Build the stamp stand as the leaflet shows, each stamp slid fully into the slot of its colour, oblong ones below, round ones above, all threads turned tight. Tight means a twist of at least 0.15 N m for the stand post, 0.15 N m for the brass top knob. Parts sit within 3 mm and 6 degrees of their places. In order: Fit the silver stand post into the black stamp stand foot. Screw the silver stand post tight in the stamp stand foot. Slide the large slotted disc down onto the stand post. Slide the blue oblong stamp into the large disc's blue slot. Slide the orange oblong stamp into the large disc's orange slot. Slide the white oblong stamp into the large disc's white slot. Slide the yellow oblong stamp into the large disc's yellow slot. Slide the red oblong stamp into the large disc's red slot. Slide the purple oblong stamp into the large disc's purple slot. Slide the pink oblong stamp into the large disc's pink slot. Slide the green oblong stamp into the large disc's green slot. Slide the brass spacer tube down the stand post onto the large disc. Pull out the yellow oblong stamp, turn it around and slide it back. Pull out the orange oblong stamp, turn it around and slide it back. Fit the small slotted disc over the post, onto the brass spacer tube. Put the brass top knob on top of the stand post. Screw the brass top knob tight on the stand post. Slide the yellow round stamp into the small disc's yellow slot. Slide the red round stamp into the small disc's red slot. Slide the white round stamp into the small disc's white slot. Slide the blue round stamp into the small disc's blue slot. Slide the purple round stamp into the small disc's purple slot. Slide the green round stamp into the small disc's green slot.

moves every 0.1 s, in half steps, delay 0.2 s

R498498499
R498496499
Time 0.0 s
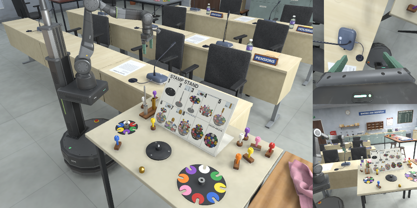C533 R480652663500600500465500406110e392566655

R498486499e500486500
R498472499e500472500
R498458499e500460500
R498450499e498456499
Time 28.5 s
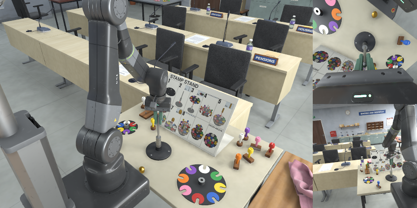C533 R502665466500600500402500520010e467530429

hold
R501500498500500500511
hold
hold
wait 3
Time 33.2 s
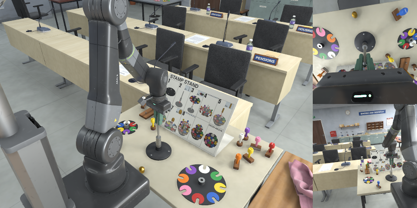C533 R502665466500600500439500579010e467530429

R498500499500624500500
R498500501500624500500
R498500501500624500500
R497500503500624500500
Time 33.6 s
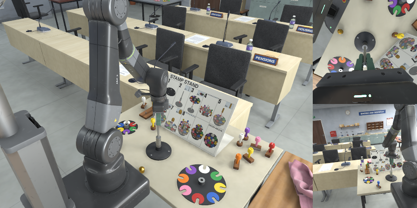C533 R502665466500600500522500598010e467530429

R497500503500624500500
R499500504500624500500
R499500504500624500500
R499500504500624500500
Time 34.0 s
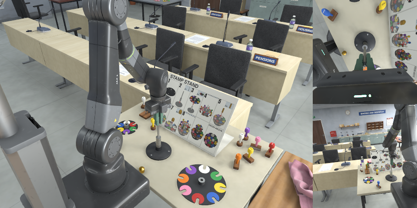C533 R502665465500600500590500544010e467529429

R500500506500624500500
R501500504500624500500
R501500504500624500500
R503500505500624500500
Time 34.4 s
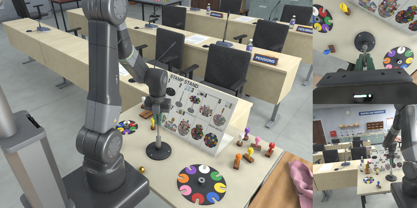C533 R502665465500600500585500447010e467529429

R503500505500624500500
R503500503500624500500
R503500503500624500500
R503500503500624500500
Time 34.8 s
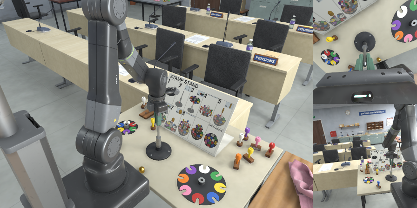C533 R501665466500600500522500402010e467530429

R504500501500624500500
R504500501500624500500
R504500501500624500500
R502500499500624500500
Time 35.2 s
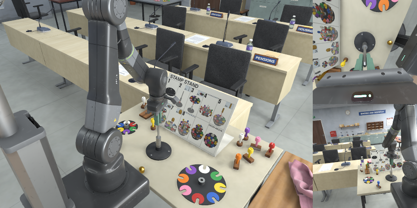C533 R501665466500600500437500422010e467530429

R502500499500620500500
R502500499500598500500
R501500498500572500500
R501500498500540500500
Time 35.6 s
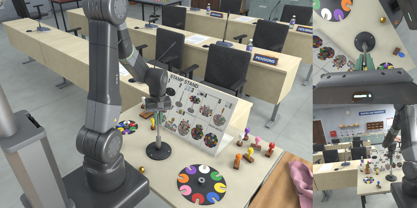C533 R502665466500600500400500498010e467530429

hold
hold
hold
R501500498500500500511
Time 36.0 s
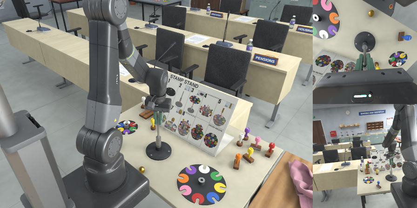C533 R502665466500600500403500522010e467530429

hold
hold
hold
R498500499500486500500
R498500499500462500500
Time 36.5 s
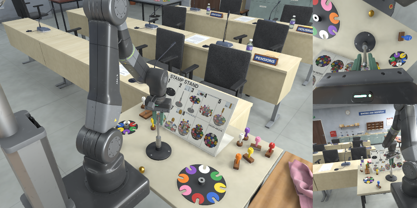C533 R502665466500600500403500522021e467530429

R500500500500432500500
R501498498500402500500
R501498498500384500500
R498500499500378500500
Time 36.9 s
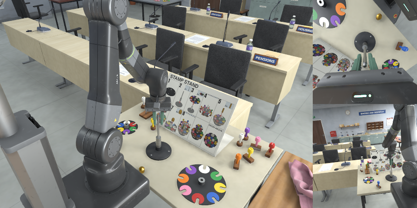C533 R502666466500600500403500476021e467530429

R500500500502378501500
R500500500500378500500
R501498498500378500500
R499500498500378500500
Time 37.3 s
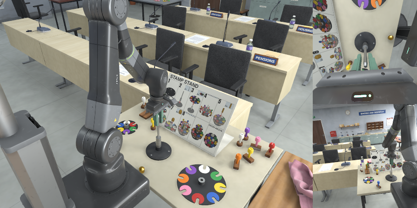C533 R502666466500600500458500409021e467530429

R501500498500378500500
R500500500500378500500
R500498500500378500500
R499498498500378500500
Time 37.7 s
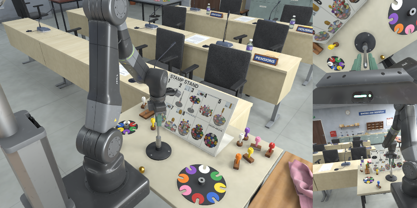C533 R502666466500600500545500411021e467530429

R499500498500376500500
R500500500500376500500
R500500500500378500500
R501498498500378500500
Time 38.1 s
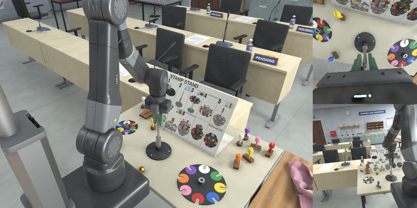C533 R502666466500600500598500480021e467530429

R499500498500378500500
R500500500500378500500
R500500500500378500500
R501498498501378498500
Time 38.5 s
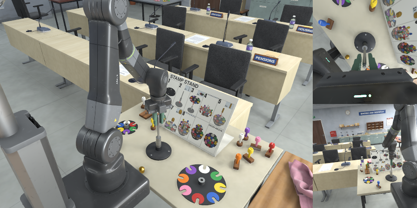C533 R502666466499600500577501564021e467530429

R499498498501378498500
R498500499500378500500
R500500500500378500500
R500500500500378500500
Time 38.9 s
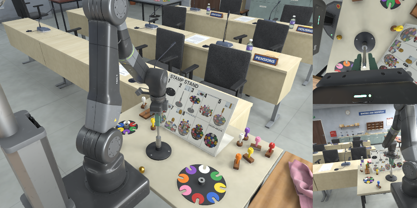C533 R502666466500600500498500600021e467530429

R501498498500390500500
R501498498500414500500
R501500498500446500479
R498500499500476500500
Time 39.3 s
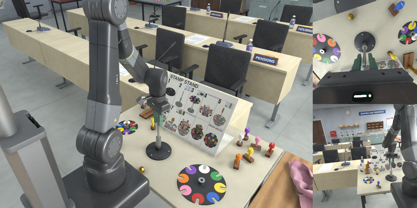C533 R502665466500600500428500569021e467530429

hold
hold
hold
hold
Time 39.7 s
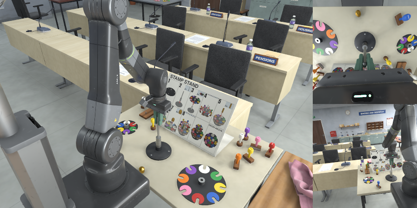C533 R502666466500600500421500561010e467530429

R500500500500514500500
R500500500500538500500
R498500499500568500500
R498500499500598500500
R498500499500616500500
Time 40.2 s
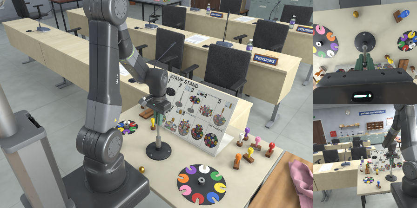C533 R502666466500600500433500575010e467530429

R498500499500622500500
R498500501500624500500
R498500501500624500500
R498500501500624500500
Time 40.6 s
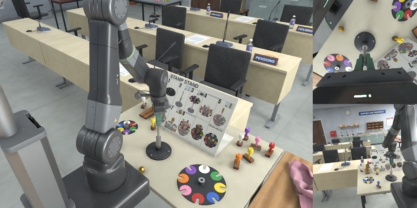C533 R502666466500600500510500599010e467530429

R499500502500624500500
R499500504500624500500
R499500504500624500500
R499500504500624500500
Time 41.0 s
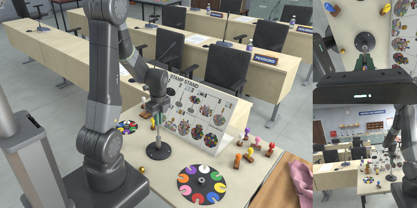C533 R502666466500600500584500554010e467530429

R499500504500624500500
R501500504500624500500
R501500504500624500500
R501500504500624500500
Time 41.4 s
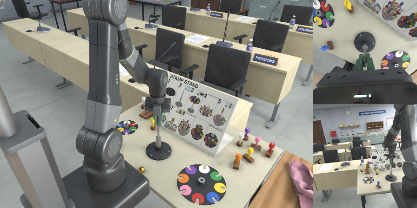C533 R502666466500600500594500467010e467530429

R501500504500624500500
R503500503500624500500
R503500503500624500500
R503500503500624500500
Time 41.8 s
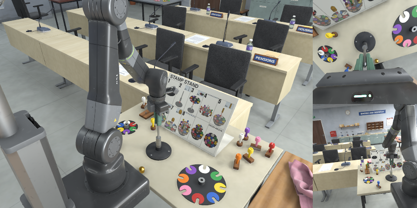C533 R502666466500600500533500406010e467530429

R503500503500624500500
R502500501500624500500
R502500501500624500500
R502500501500624500500
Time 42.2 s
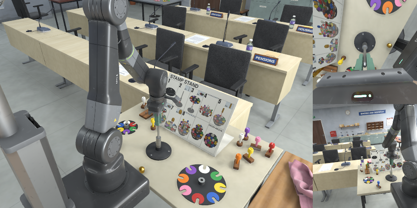C533 R502666466500600500446500416010e467530429

R502500501500622500500
R502500501500608500500
R500500500500586500500
R500500500500554500500
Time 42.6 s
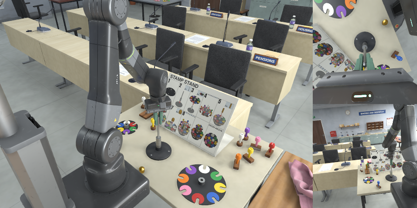C533 R502666466500600500401500489010e467530429

R500500500500524500500
hold
hold
R501500498500500500527
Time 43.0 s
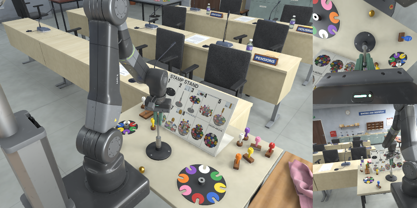C533 R502666466500600500402500522010e467530429

hold
hold
hold
hold
hold
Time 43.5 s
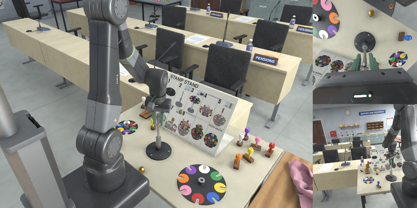C533 R502666466500600500402500522037e467530429

R500498500500498500510
R500500500502488499500
R500500500506472500500
R498502499513446499500
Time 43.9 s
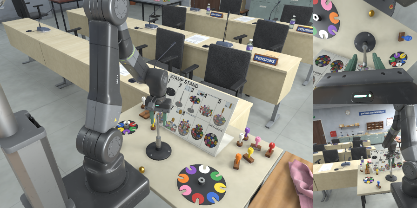C533 R502666466500600500402500519047e467530429

R498502499516424500500
R498502499518414503500
R500502500519412507500
R498504499518410511500
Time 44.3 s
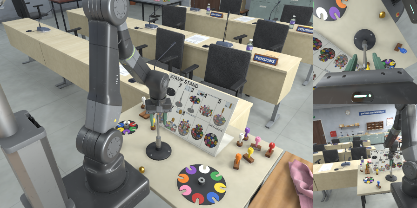C533 R502666466497599510405500470047e468529427

R498504499515408513500
R496502499514404516500
R496502499511398520500
R496504499509394521500
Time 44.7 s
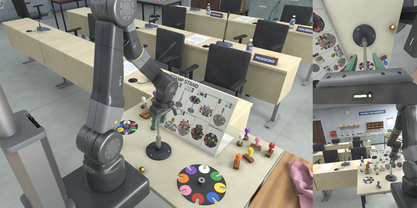C533 R501667466478597514444499417047e475531429

R497504497504392522500
R497504495500392523500
R499508496493392523500
R500516494490392520500
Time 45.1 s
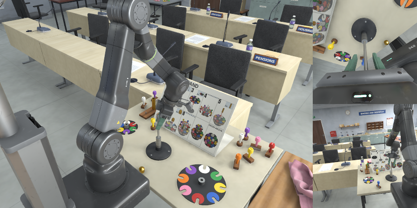C533 R501668466460591492520500402047e483537440

R500530494490392514500
R500540494491392510500
R502546494490392507500
R504550495489392503500
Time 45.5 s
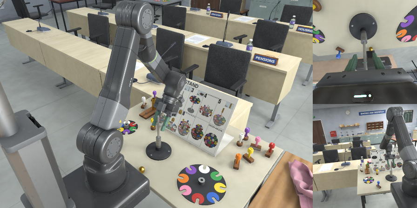C533 R501674465471585455584500446047e483546457

R505552497487392501500
R505550497490396499500
R504546499492404498500
R502538499495418496500
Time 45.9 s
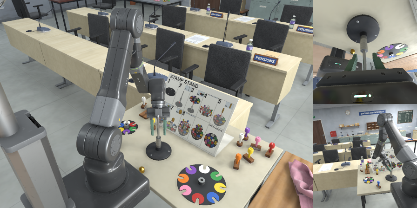C533 R502685465513579440598501521047e472554471

R501526498497444497500
R501516498499468498460
R502506499501486498460
R501500498501496498460
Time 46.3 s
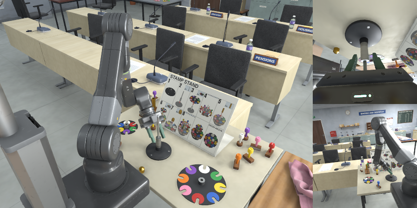C533 R503691465539577449579501562047e464558477

hold
hold
R501500498502502501473
hold
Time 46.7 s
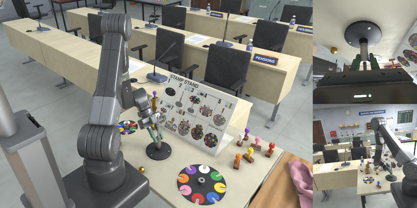C533 R503691465541576450578500563024e464558477

hold
R502500501500504500500
R501500498500516500500
R501500498502532501500
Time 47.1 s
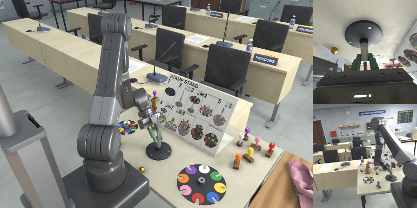C533 R503691465540576449579500562024e464558477

R499500498500552500500
R499500498500566500500
R499500498501572498500
R499500498501572498500
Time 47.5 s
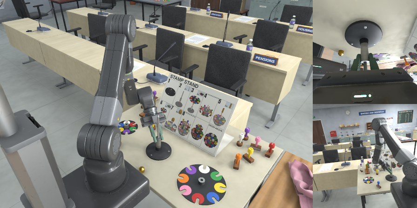C533 R502691465520576439595501531024e470560478

R498500499501572498500
R496500499501574498500
R496500499501574498500
R496500501501574498500
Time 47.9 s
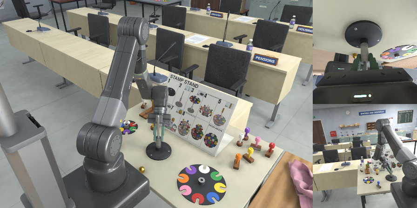C533 R502691465486576437598500479024e483562476

R496500501501572498500
R496500501501572498500
R498500501500572500500
R497498503500574500500
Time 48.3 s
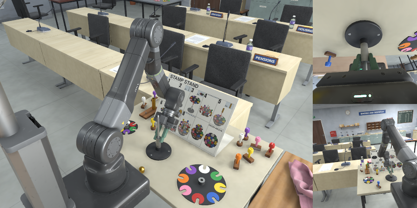C533 R501691465456576453574500432024e495562470

R497498503501574498500
R497498503500574500500
R497498503500574500500
R496498505500574500500
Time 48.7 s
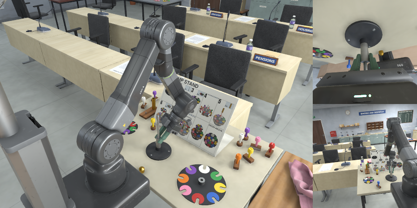C533 R501691465439577481530500405025e504560461

R496498505500574500500
R498498506500568500500
R499498504500552500500
R499498504500532500500
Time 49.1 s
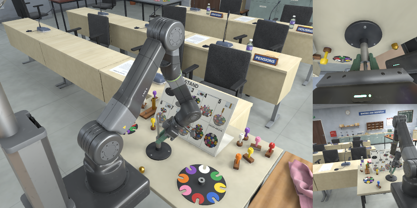C533 R500691466437577514478500402025e510557451

R499498502500518500500
hold
hold
R498500499500500500500
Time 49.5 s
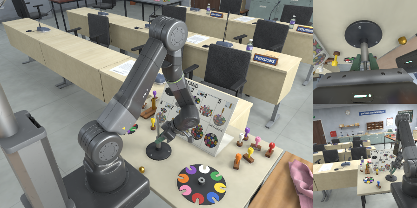C533 R501691466440577523464500407024e511556448

hold
hold
hold
R498500499500500500522
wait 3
R498498499
hold
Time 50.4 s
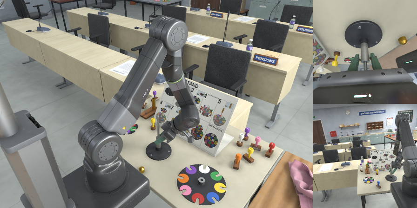C533 R501691466440577523464500407046e512556449

R501496498
R512486495
R526468491
R537446486
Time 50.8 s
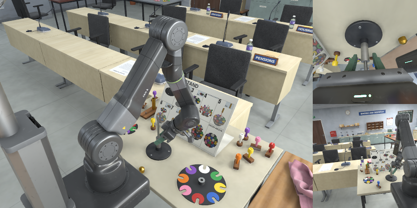C533 R502690466440577523464500407046e511555448

R541434480500500500510
R536444475
R532464467
R547494445499502498500
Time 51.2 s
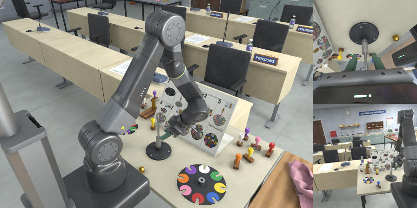C533 R510679462440577523464500407047e508548439

R564518420498502493500
R577534405498504493500
R582540401496504491500
R583546399496502491500
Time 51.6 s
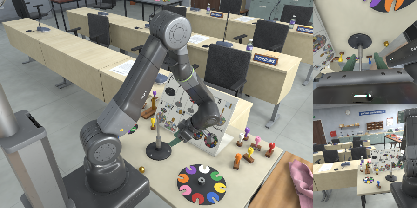C533 R523681447443579524462500407056e516550430

R582546401496502491500
R579548404496502491500
R570546414496502493500
R546540440
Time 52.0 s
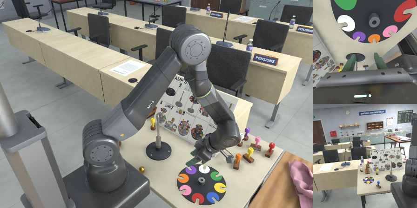C533 R540690426448582523460501408056e529558418

R523530469497500497500
R507516490
hold
R498500499
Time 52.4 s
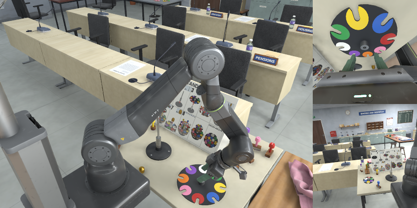C533 R547697418450584522460500409056e536564414

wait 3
R496498501
hold
hold
R498502499
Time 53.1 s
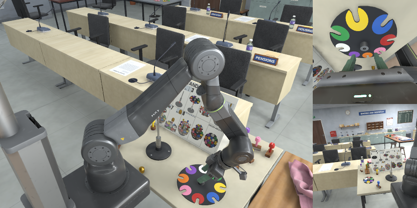C533 R547697418450584522460500409056e536564414

R498516499
R498534499
R498542499
R496540499500500500460
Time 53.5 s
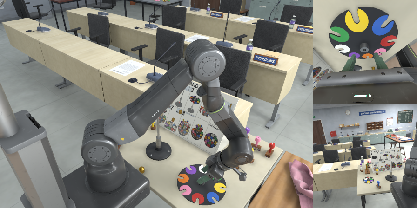C533 R547701418450584522460500409056e538567414

R498524501501500498460
R498508501501500498460
hold
R498498499500500500465
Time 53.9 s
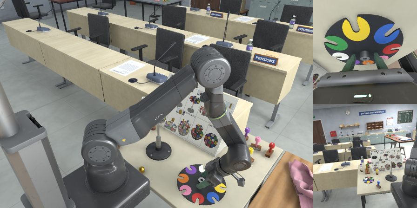C533 R547706418450584522460500408035e541571415

hold
R498496499
R498482499
R498462499
R498428499500504500500
R498398501500506500500
